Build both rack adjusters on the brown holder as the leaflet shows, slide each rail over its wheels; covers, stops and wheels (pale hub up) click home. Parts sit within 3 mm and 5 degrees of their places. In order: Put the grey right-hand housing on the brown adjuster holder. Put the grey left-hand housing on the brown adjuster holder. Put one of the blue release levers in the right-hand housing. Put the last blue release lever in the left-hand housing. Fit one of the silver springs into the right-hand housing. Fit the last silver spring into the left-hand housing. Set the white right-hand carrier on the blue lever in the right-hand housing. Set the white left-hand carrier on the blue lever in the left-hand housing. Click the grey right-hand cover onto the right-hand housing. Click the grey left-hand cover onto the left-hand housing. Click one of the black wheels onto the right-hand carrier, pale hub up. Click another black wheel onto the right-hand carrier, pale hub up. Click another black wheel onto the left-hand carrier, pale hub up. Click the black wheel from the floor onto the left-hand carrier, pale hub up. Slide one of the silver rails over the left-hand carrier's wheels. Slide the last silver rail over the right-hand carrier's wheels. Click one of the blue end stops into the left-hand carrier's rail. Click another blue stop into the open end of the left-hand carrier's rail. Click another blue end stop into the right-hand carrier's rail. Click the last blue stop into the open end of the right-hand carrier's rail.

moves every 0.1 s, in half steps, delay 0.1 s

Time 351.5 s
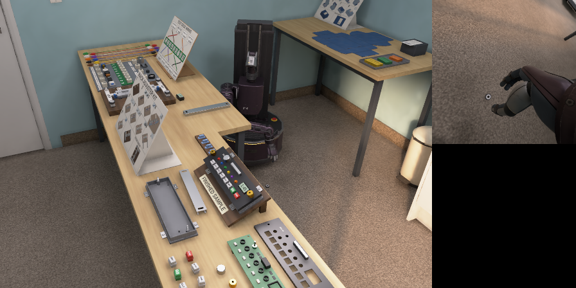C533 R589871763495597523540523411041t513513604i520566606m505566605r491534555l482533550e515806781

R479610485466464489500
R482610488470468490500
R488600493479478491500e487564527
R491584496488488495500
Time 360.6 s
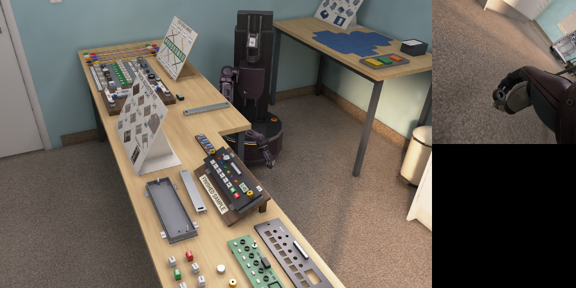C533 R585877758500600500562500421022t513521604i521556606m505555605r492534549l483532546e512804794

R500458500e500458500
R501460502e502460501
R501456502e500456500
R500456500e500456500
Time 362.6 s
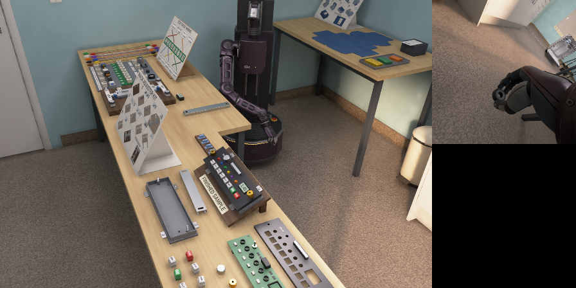C533 R585831758500600500562500421021t513521604i521556606m505555605r492534549l483532546e512757794

R500458500e500458500
R500458500e500458500
R501456502e500458500
R501458502e500458500
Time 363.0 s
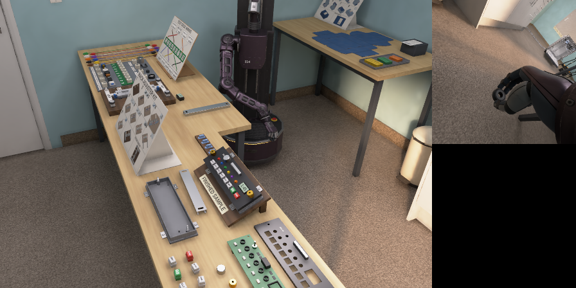C533 R585822758500600500562500421021t513521604i521556606m505555605r492534549l483532546e512748794

R500458500e500458500
R500460500e502458501
R500466500e505460503
R501474502e505468505
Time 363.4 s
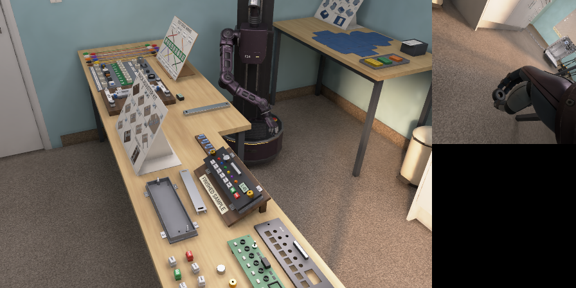C533 R585815758500600500562500421021t513521604i521556606m505555605r492534549l483532546e512741794

R502480501e502478501
R502486501e502488499
hold
hold
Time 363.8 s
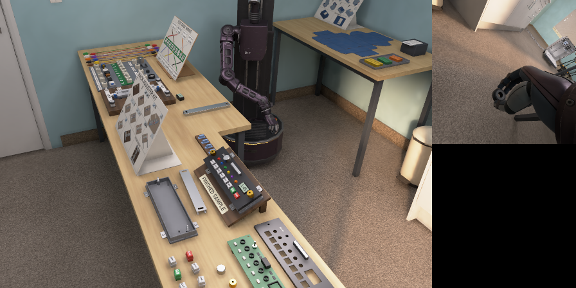C533 R585811758500600500562500421021t513521604i521556606m505555605r492534549l483532546e513736795

hold
R500496500
R500490500e500492500
R500482500e500482500
R501474502e502474499
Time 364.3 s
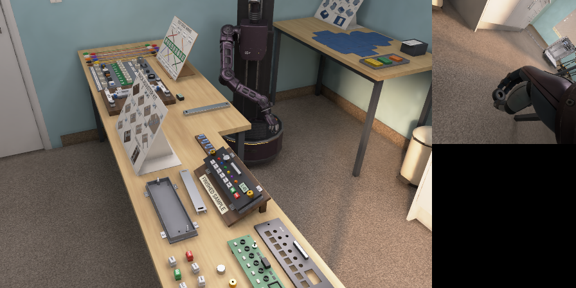C533 R585810758500600500562500421021t513521604i521556606m505555605r492534549l483532546e513735795

R502466501e502466499
R502456499e500458500
R500448500e498454499
R501442502e495450497
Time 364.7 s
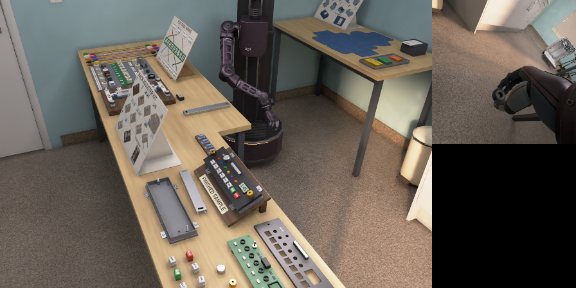C533 R585803758500600500562500421021t513521604i521556606m505555605r492534549l483532546e513729795

R501446502e497452497
R500454500e499454498
R500458500e500456500
R500456500e500456500
